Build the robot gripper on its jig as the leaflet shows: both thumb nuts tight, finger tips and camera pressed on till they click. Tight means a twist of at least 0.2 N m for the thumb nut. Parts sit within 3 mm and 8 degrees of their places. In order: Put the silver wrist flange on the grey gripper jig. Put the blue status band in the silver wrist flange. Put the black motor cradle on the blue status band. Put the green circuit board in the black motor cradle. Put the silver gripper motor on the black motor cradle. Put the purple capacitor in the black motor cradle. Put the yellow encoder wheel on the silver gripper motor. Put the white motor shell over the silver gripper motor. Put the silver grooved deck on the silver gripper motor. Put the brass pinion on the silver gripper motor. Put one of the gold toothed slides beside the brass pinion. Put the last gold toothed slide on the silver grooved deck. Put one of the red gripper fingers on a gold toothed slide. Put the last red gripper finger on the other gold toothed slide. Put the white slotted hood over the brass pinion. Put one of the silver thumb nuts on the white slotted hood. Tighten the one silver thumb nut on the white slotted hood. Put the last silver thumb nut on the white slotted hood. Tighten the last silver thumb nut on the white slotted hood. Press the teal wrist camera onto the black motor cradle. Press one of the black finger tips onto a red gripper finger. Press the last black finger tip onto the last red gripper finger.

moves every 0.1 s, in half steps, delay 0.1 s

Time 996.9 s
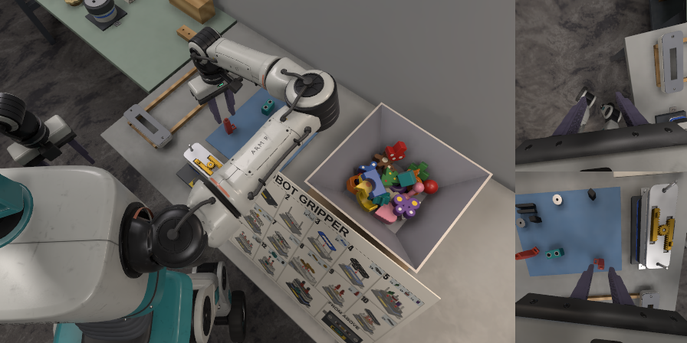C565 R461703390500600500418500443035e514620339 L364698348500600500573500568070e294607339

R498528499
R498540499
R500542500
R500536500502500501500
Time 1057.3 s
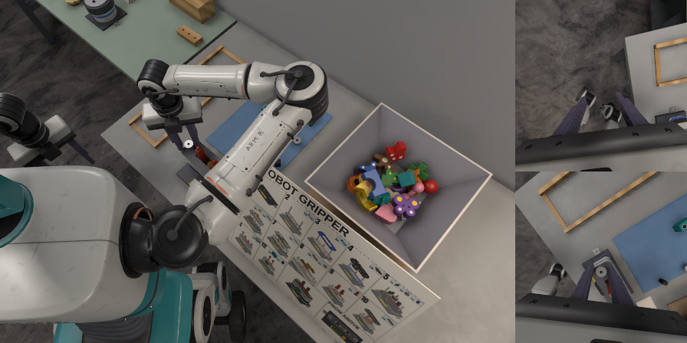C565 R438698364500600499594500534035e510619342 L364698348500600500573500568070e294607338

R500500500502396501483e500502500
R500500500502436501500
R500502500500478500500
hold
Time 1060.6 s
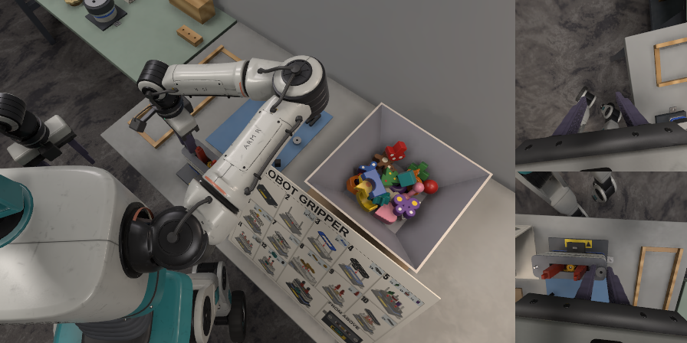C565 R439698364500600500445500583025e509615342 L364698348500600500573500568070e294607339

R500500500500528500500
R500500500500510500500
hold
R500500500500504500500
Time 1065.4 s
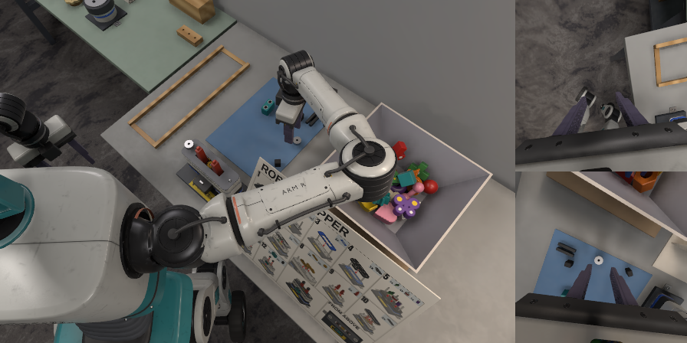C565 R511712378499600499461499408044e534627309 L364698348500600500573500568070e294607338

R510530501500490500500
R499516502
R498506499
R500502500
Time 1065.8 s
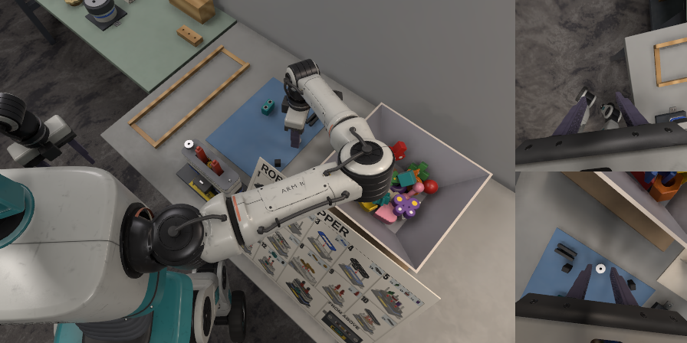C565 R513718378500600499469499405044e534629309 L364698348500600500573500568070e294607338

hold
hold
hold
R499512502502498501500
R499524502
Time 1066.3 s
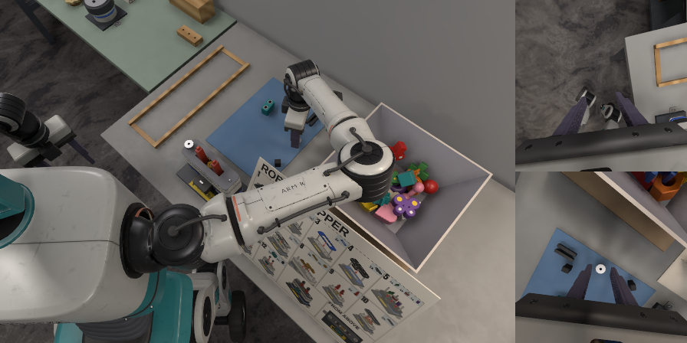C565 R513718378500600500469500405044e534629310 L364698348500600500573500568070e294607338

R500524500
R500520500501500498500
hold
R500504500
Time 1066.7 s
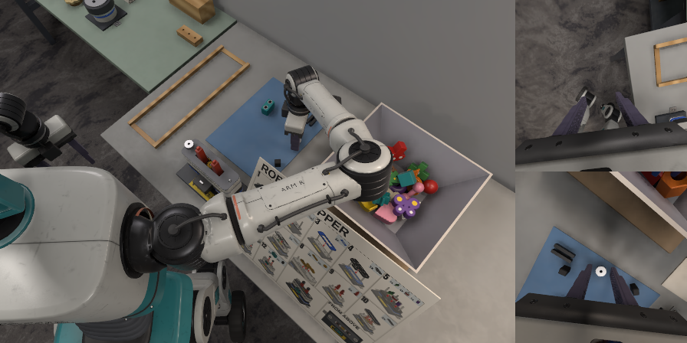C565 R513723378500600500470500405044e533630310 L364698348500600500573500568070e294607338

hold
R500500500500500500460
R500500500500500500460
R500500500500500500460
R500500500500500500471
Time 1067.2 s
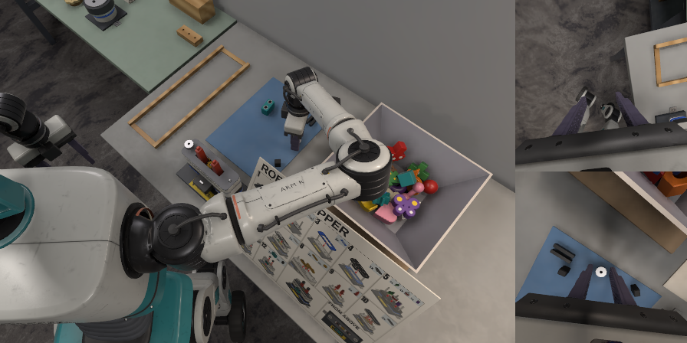C565 R513723378500600500470500405025e533630310 L364698348500600500573500568070e294607338

hold
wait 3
R500484500500498500500
R500466500500496500500
R500456500500486500500e503486490
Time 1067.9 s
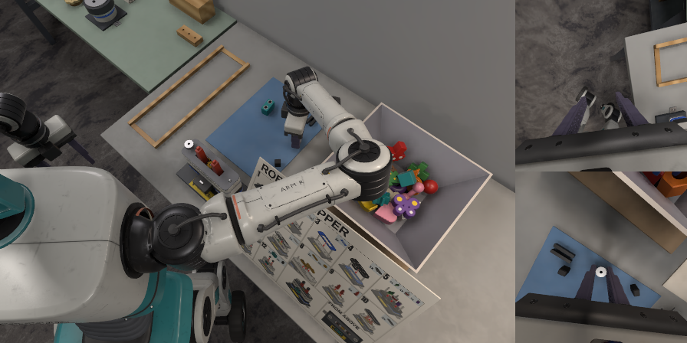C565 R513721378500600500471501404025e534629309 L364698348500600500573500568070e294607338

R500454500499474502500e500486494
R500460500497468501500e501490496
R500466500498468499500e501494496
R500468500500466500500e499490496
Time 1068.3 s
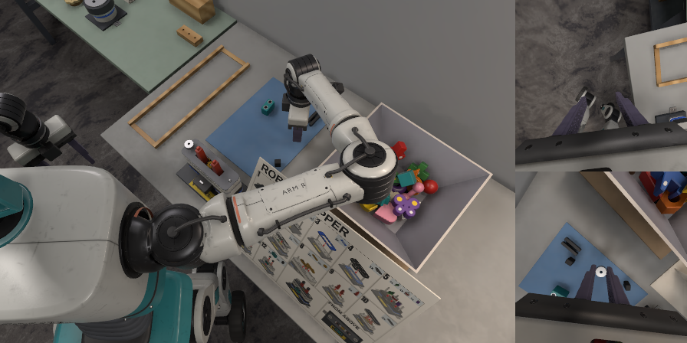C565 R513711378500600500490500400025e534627308 L364699348500600500573500568070e294606339

R502468501500466500500e501492496
R500470500500470500500
R500476500500474500500
R500488500498486499500
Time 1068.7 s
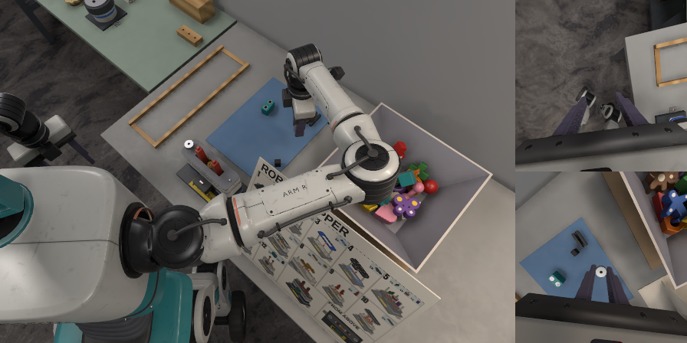C565 R513705378500600500515500401025e535626307 L364698348500600500573500568070e294607338

R500496500
R499500502500500500500
R500500500
B499500499
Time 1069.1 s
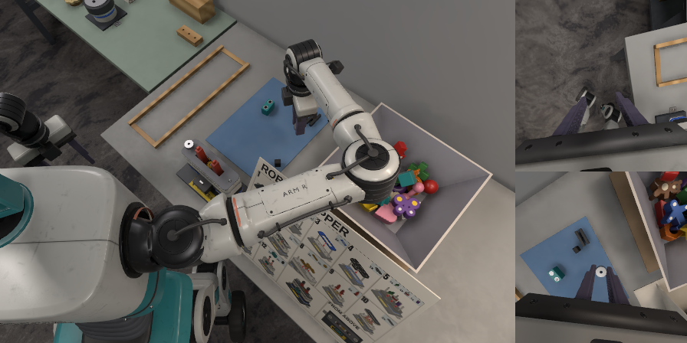C565 R513704379500600500519500402025e534625307 L364698348500600500573500568070e294607338

B493500492
B486500482
B483500479
B489500487
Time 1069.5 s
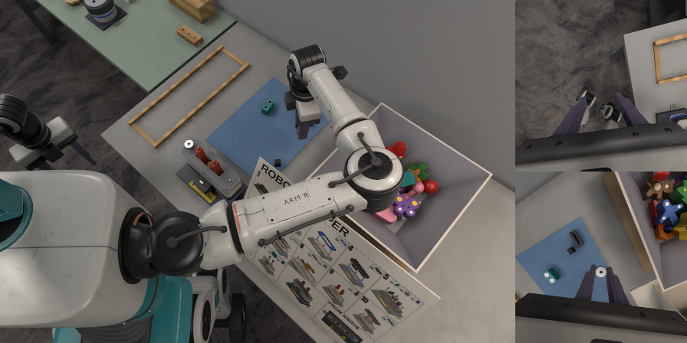C565 R517704370500600499515499401025e536625297 L367698345500600500575500566070e297607338

hold
hold
hold
hold
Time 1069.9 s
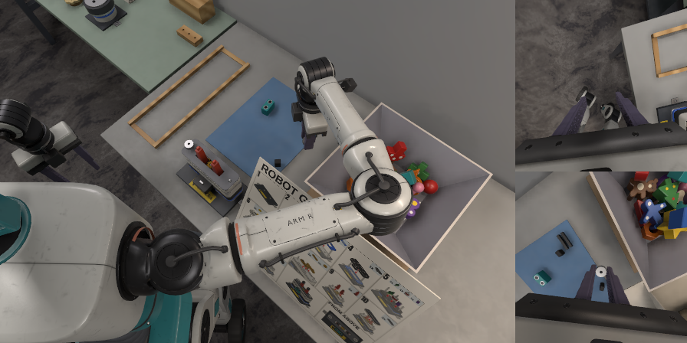C565 R519704367500600500514500401025e536625295 L368699344500600500576500565070e297607338

hold
hold
R496482499500486500500
R489466495500472500500
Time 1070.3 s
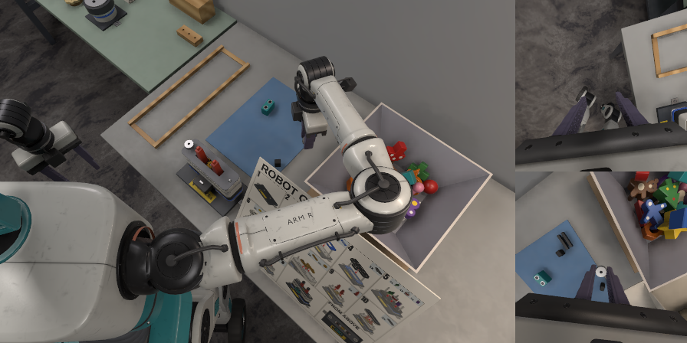C565 R519704367500600500514500401025e536625295 L368698344500600500576500565070e297607338

R470466488500462500500
R453472483500456500500
R445478481500454500500
R442480478498456501500
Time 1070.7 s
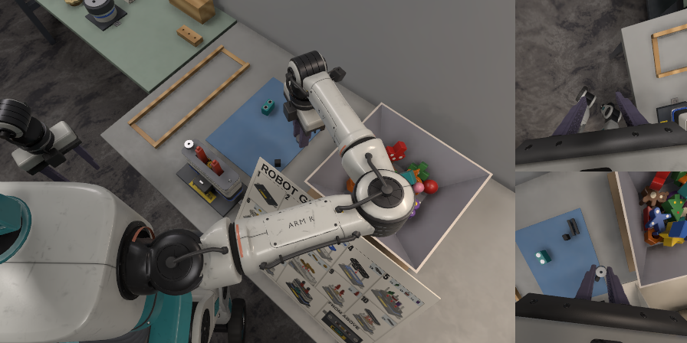C565 R511696364500600501544500410025e537625293 L368698344500600500576500565070e297607338

R440482477498456501500
R439482479500456500500
R442482478500456500500
R442482478499456502500
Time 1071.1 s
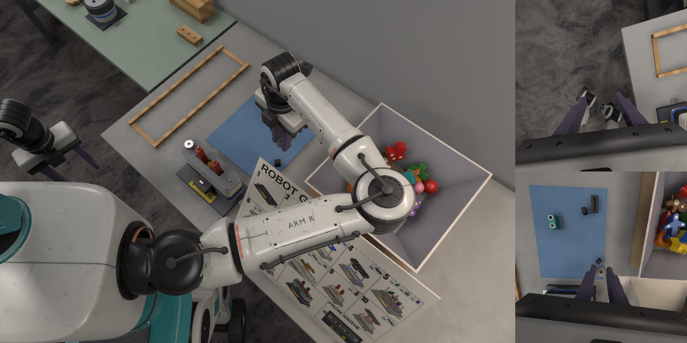C565 R498692359501600500572500430025e536624295 L368698344500600500576500565070e297607338

R442482478499456502500
R442482476498456501500e496484514
R445480473498456499500
R447480467500456500500
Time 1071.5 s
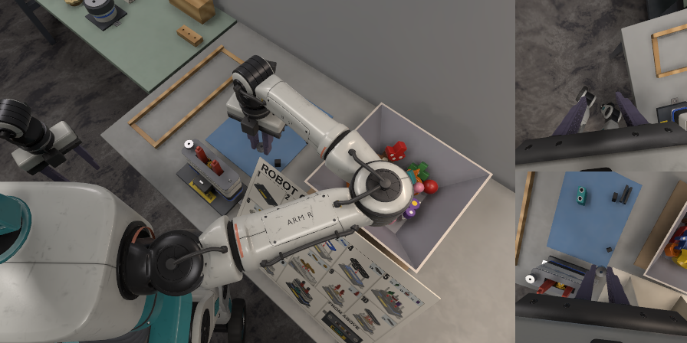C565 R485688354500600500591500459025e535621298 L368698344500600500576500565070e297607338

R450482464499456502500
R453484460499456502500
R454488456500454500500
R456496455498456499500
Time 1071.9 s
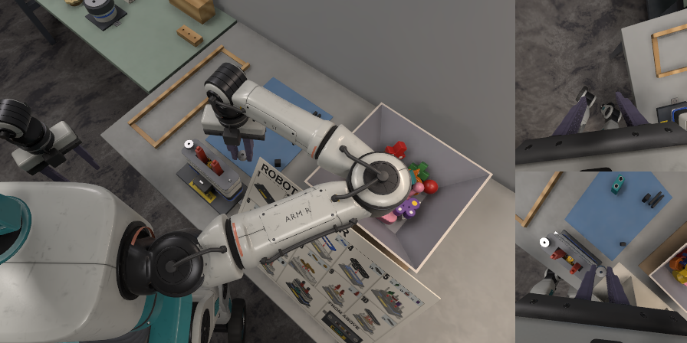C565 R476685346500600500599500488025e534620299 L368698344500600500576500565070e297607338

R465522461498464501500
R474546472499474502500
R485548486499486502500
R493536494
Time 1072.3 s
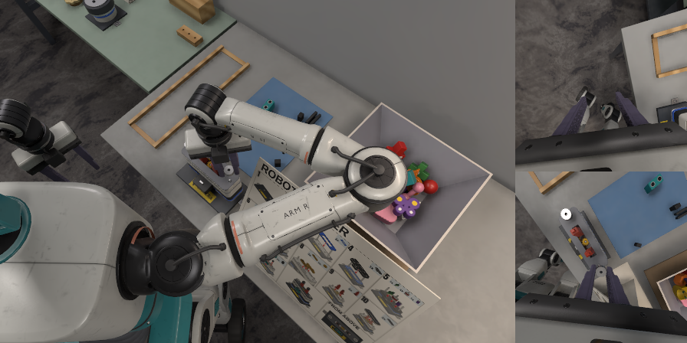C565 R467690337500600500599500517025e534621302 L368698344500600500576500565070e297607338

R498518499
R500506500
hold
hold
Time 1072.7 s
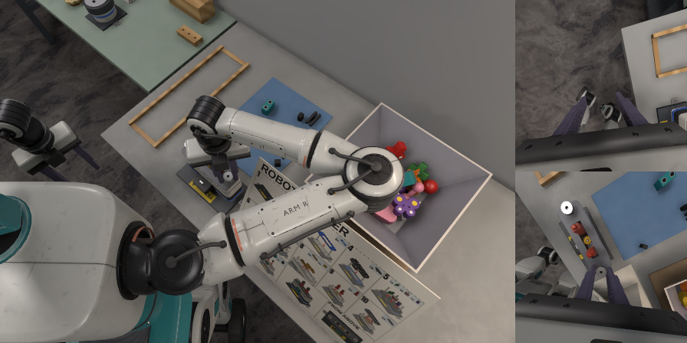C565 R467694337500600500598500518025e534622302 L368698344500600500576500565070e297607338

R500502500
hold
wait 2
R501506502
R501510502
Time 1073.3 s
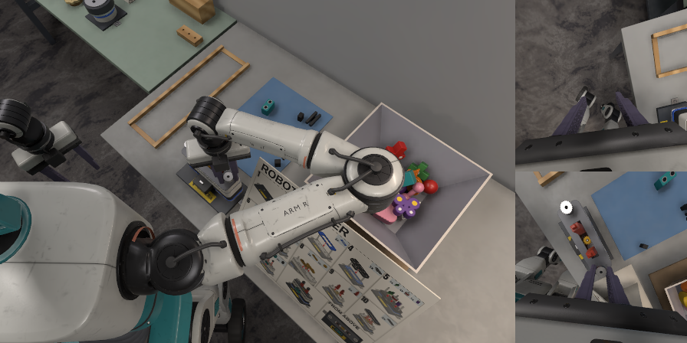C565 R467695337500600500598500518025e534623302 L368698344500600500576500565070e297607338

R500512500
R500510500
R500508500
R499508502e497494503
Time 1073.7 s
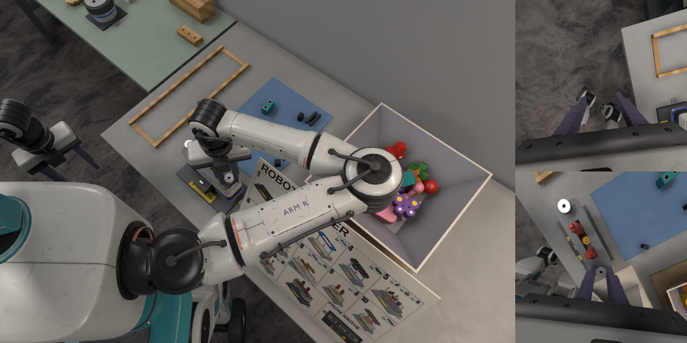C565 R467697337500600500598500518025e534623302 L368698344500600500576500565070e297607338

hold
hold
hold
R500502500500548500500
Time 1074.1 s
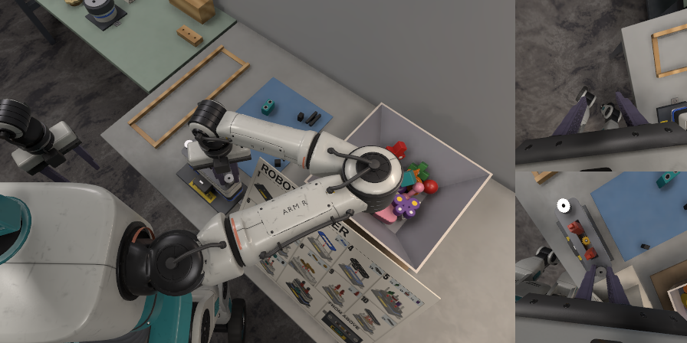C565 R467697337500600500598500518025e533622303 L368698344500600500576500565070e297607338

R500500500501596498500
R500500500501612498500
R500500500500614500500e498496501
R500500500500614500500
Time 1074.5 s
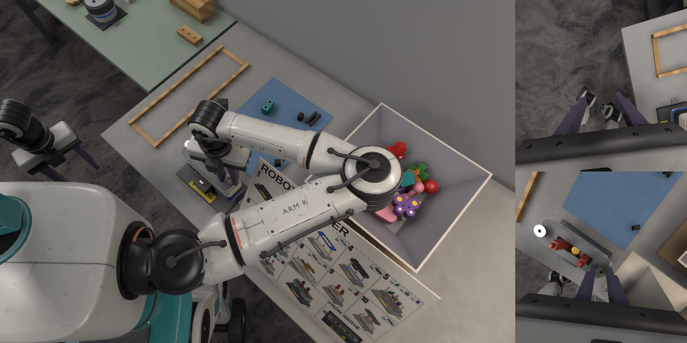C565 R467697337500600500588500452025e533623303 L368698344500600500576500565070e297607338

R499500502500614500500
R499500502500614500500
R499500502500614500500
R499500502500614500500e500494500
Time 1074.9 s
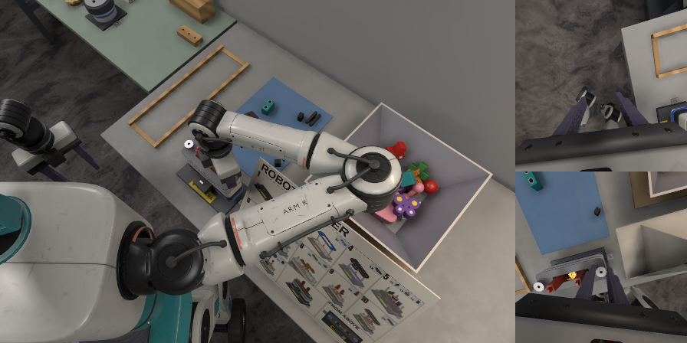C565 R467697337500600500519500402025e533623303 L368698344500600500576500565070e297607338

R499500502501614498500
R499500502501612498500
R499500502500612500500
R499500502502614501500e498498499
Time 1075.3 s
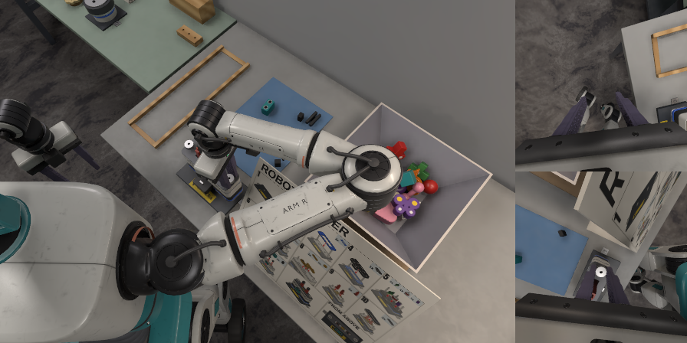C565 R467697337500600499438500422025e533623303 L368698344500600500576500565070e297606338

R499500502502614501500
R499500502502614501500
R499500502501606498500
R499500502500566500500
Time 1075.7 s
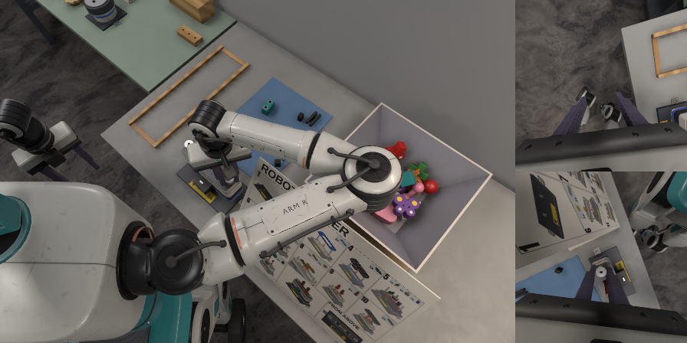C565 R467698337500600500400500496025e533623303 L368698344500600500576500565070e297606338

R501500502502524501500
hold
hold
R499500502500500500510
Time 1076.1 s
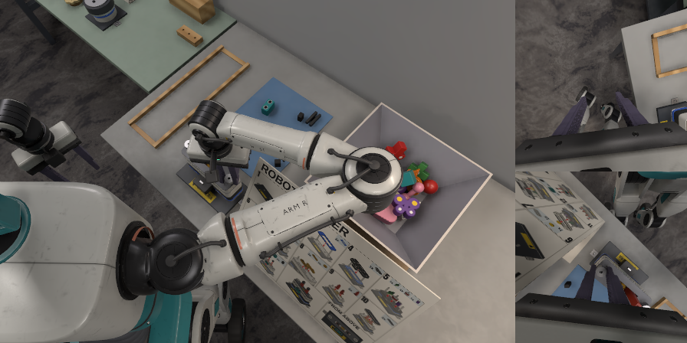C565 R467698337500600500401500516025e534623303 L368698344500600500576500565070e297606338

hold
hold
hold
hold
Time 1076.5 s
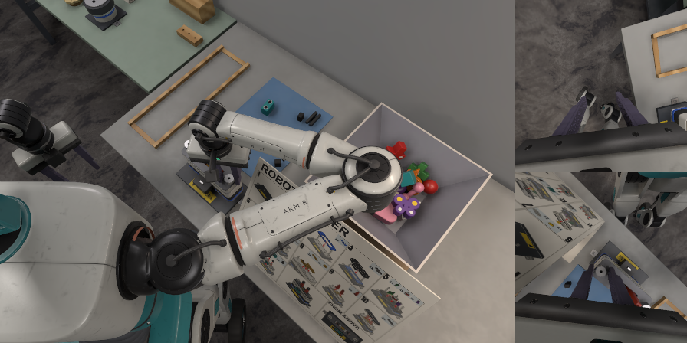C565 R467697338500600500401500517035e533623303 L368698344500600500576500565070e297606338

hold
R500500500500492500500
R500500500500454500500e500496500
R500500500500416500500
R501500498500400500500
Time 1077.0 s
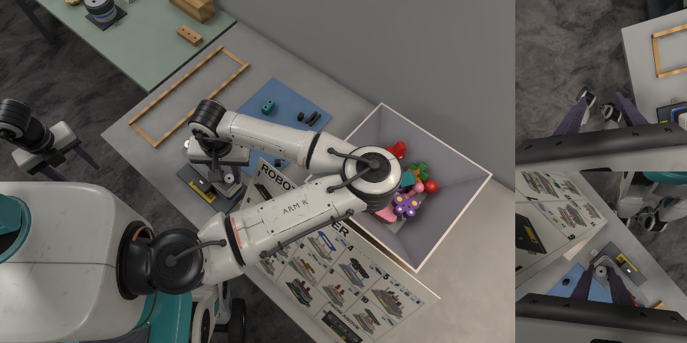C565 R467697338500600500400500493035e533623303 L368698344500600500576500565070e297606338

R501500498500398500500e501496498
R500500500500398500500
R500500500500396500500
R500500500500396500500
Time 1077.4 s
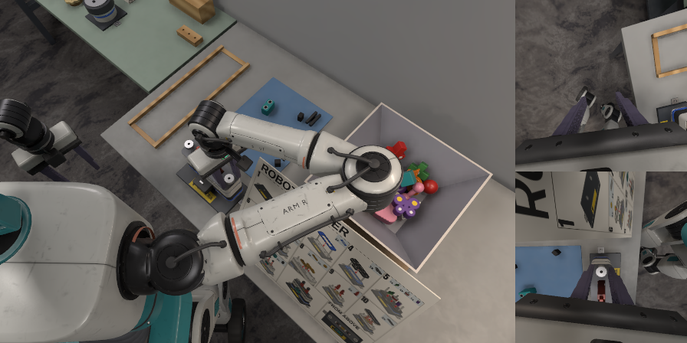C565 R467697337500600500427500431035e533623303 L368699344500600500576500565070e297607338

R500500500500398500500
R501500498500398500500e498492499
R501500498500404500483
R500498500500440500500
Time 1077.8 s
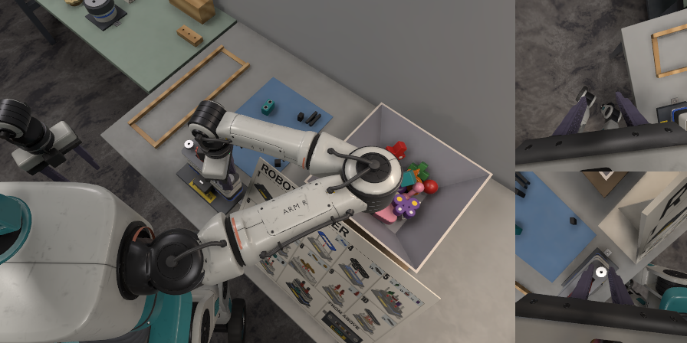C565 R467698337500600500507500400035e533622303 L368699344500600500576500565070e297607338

hold
hold
R500502500500500500500
hold
R500502500500506500500
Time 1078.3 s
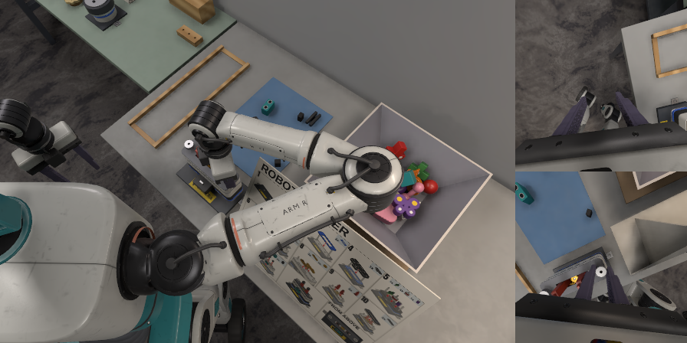C565 R467697337500600500524500403025e533622302 L368698344500600500576500565070e297607338

R500502500500544500490
R500502500500584500500
R500502500500600500500
R500502500500604500500
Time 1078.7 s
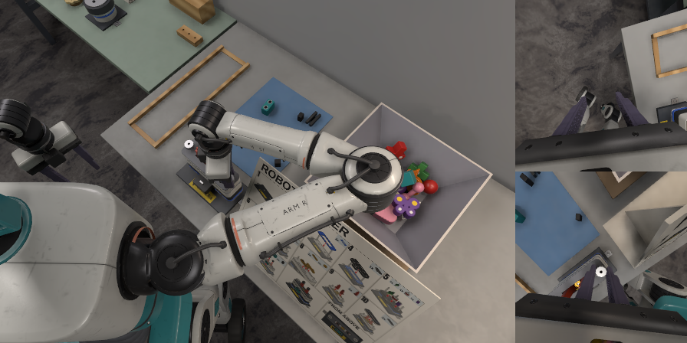C565 R467697337500600500483500402025e533623303 L368698344500600500576500565070e297607338

R500502500500606500500e497496503
R500502500500604500500
R500502500500604500500
R500502500500604500500
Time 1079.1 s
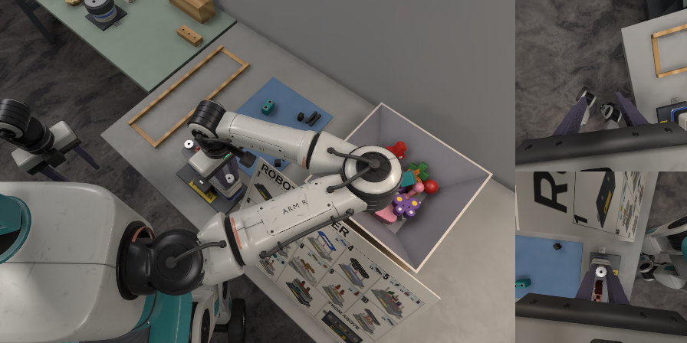C565 R467697337500600500418500443025e533623303 L368698344500600500576500565070e297607338

R500502500500604500500e500498500
R500502500500596500510
R500502500500558500500
R500502500500520500500
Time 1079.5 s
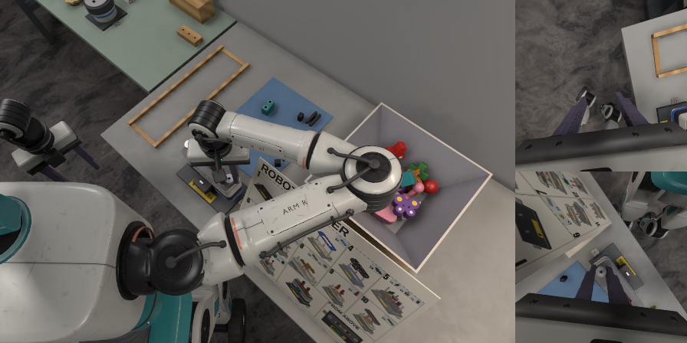C565 R467697337500600500401500512025e533623303 L368698344500600500576500565070e297607338

hold
hold
hold
R500498500500456500500
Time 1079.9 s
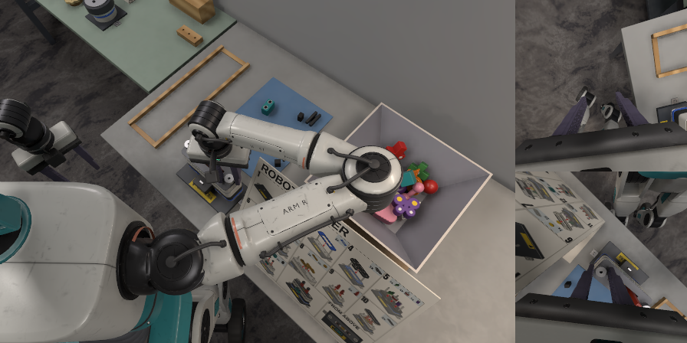C565 R467698337500600500401500516035e533623303 L368698344500600500576500565070e297607338

R500498500500412500500
R500500500500398500500e498496501
R500502500500396500500
R500500500500396500500
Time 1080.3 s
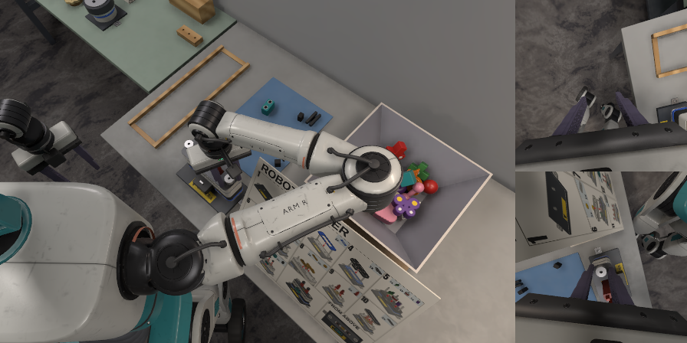C565 R467698337500600500416500447035e533623303 L368698344500600500576500565070e297607338

R502500501500398500500
R500500500500398500500e500498500
R500500500500396500500
R500500500500396500500
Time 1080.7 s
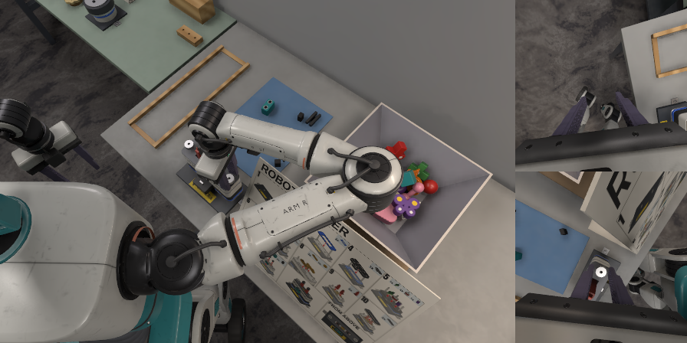C565 R467697337500600500479500402035e533623303 L368698344500600500576500565070e297606338

R500500500498404499483
R500500500498442499500
R500500500500480500500
hold
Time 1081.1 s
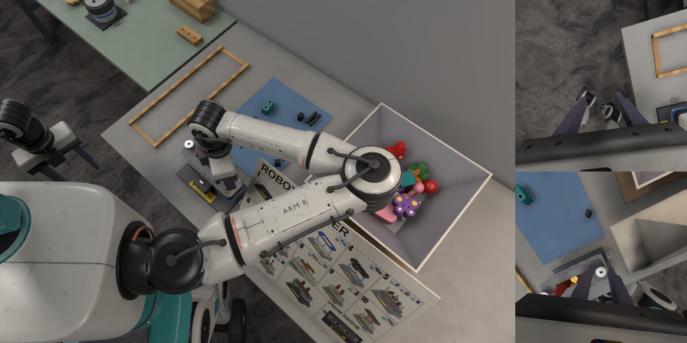C565 R467698337500600500524500403034e533623303 L368698344500600500576500565070e297606338

hold
hold
R500500500500508500500
R500500500500544500500e500494500
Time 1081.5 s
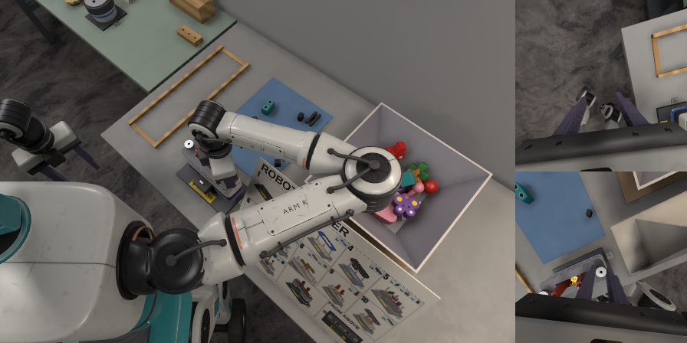C565 R467697337500600500522500403025e533623303 L368698344500600500576500565070e297606338

R500500500500584500490
R500500500500600500500
R500500500500602500500
R500500500500604500500e498496501
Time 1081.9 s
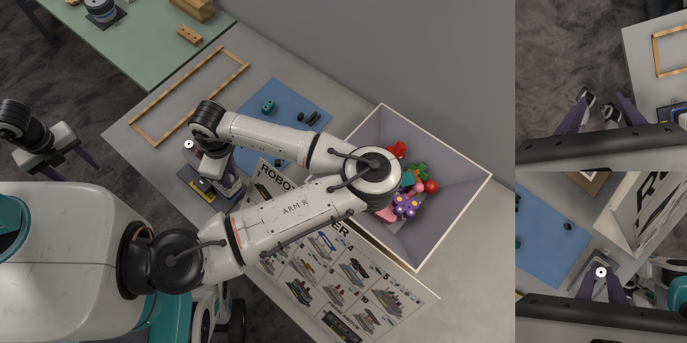C565 R467698337500600500454500411024e533623303 L368698344500600500576500565070e297606338

R499500502500604500500
R499500502500602500500
R499500502502602501500
R499500502502604499500e502496499
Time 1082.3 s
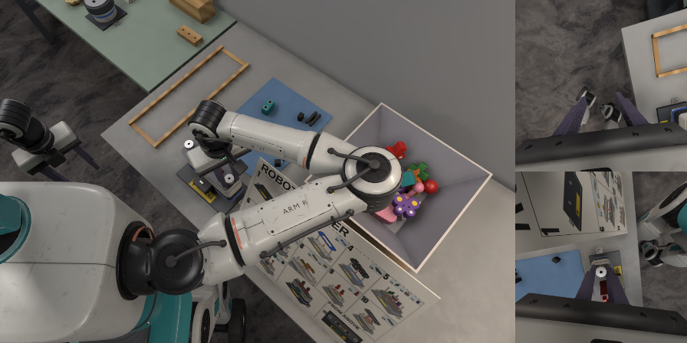C565 R467698337500600500408500461024e533623303 L368698344500600500576500565070e297606338

R499500502500596500511
R499500502500560500500
hold
hold
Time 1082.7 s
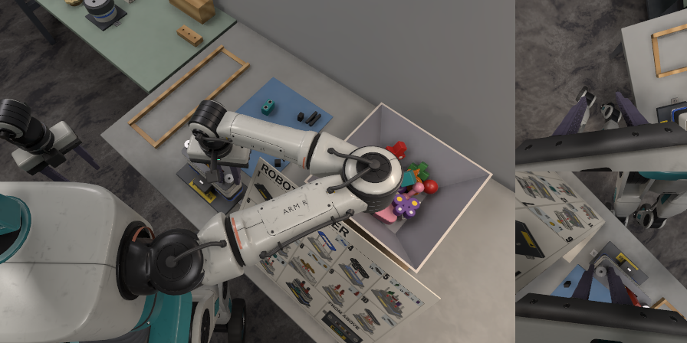C565 R467698337500600500401500516035e533623303 L368698344500600500576500565070e297606338

hold
hold
R501500498500456500500
R500500500500412500500
R500500500500398500500e500496500
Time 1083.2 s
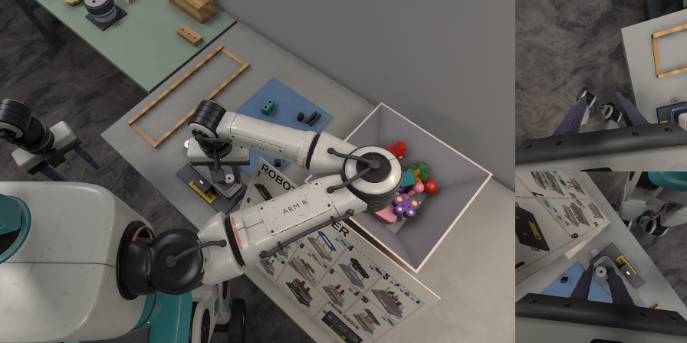C565 R467698337500600500401500483035e533623303 L368698344500600500576500565070e297606338

R500500500500398500500
R500500500500398500500
R500500500500396500500
R500500500500396500500e498496501
